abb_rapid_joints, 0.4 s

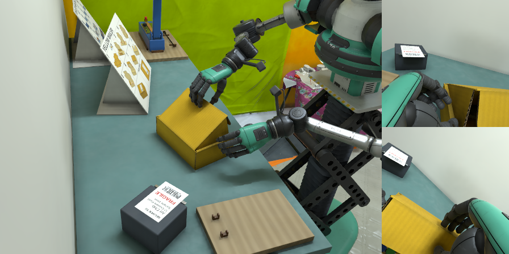R joints 55 37 -64 116 18 -67 56, 523 -22 142, 29 10 -95, 91 28 31, 33, tips 15 28 122, 21 75 125, 4 76 124, -13 81 121, -28 82 109. L joints 27 54 -56 121 -15 -48 131, 504 109 86, 50 -61 -61, -84 -52 -17, 24, tips 17 -28 124, 21 -67 126, 4 -67 125, -12 -67 122, -28 -69 109. Torso joints 284. Base. Camera 866 865 689, -26 -79 -56, -96 29 4
T_ROB_R: MoveAbsJ [55.3,37.0,-64.5,115.5,18.2,-67.4,55.9], vmax, fine, tool0;
T_ROB_R: g_MoveTo 32.8;
T_ROB_R: Set_thumb [15.1,27.7,122.4];
T_ROB_R: Set_index [20.8,74.6,124.6];
T_ROB_R: Set_middle [4.1,76.5,124.3];
T_ROB_R: Set_ring [-12.7,80.6,121.4];
T_ROB_R: Set_little [-27.6,82.4,109.5];
T_ROB_L: MoveAbsJ [26.9,54.2,-55.8,121.3,-15.1,-48.1,130.7], vmax, fine, tool0;
T_ROB_L: g_MoveTo 23.9;
T_ROB_L: Set_thumb [17.0,-28.2,124.3];
T_ROB_L: Set_index [20.7,-67.4,125.7];
T_ROB_L: Set_middle [4.3,-66.9,125.4];
T_ROB_L: Set_ring [-12.1,-67.4,121.5];
T_ROB_L: Set_little [-27.8,-69.3,109.1];
Set_torso [283.8];
Set_base [0.0,0.0,0.0];

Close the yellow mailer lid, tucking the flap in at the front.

T_ROB_R: MoveAbsJ [47.2,39.0,-65.7,116.8,-2.3,-58.1,64.8], vmax, fine, tool0;
T_ROB_R: g_MoveTo 43.0;
T_ROB_R: Set_thumb [14.9,23.2,123.2];
T_ROB_R: Set_index [20.8,76.6,125.6];
T_ROB_R: Set_middle [4.1,77.6,125.0];
T_ROB_R: Set_ring [-12.6,74.6,121.4];
T_ROB_R: Set_little [-27.4,75.7,108.9];
T_ROB_L: MoveAbsJ [26.8,53.3,-56.3,119.6,-16.0,-48.0,130.4], vmax, fine, tool0;
T_ROB_L: g_MoveTo 30.4;
T_ROB_L: Set_thumb [-3.0,-21.3,123.4];
T_ROB_L: Set_middle [4.3,-67.0,125.4];
T_ROB_L: Set_ring [-12.1,-67.1,121.4];
T_ROB_L: Set_little [-27.8,-69.4,109.1];
Set_torso [283.0];
